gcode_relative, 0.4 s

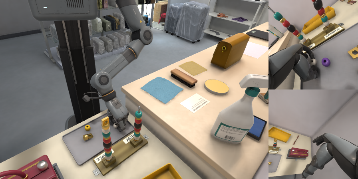R 549 -130 551, 0 0 -100, 100 0 0, 96, tips 17 -13 122, 29 106 123, 6 107 125, -18 107 121. L 480 168 6, 2 1 -100, -81 -58 -2, 9, tips 17 -28 107, 25 -63 109, 6 -44 67, -13 -40 59. Base. Camera 977 97 606, -76 22 -61, 24 97 4

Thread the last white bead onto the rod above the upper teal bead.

T2 G91 G1 X0.1 Y0.0 Z3.4 A0.0 B0.0 C0.0 S0.0
T2 M100 (middle) 0.0 -0.1 -2.4
T2 M100 (ring) -0.1 -1.4 -1.8
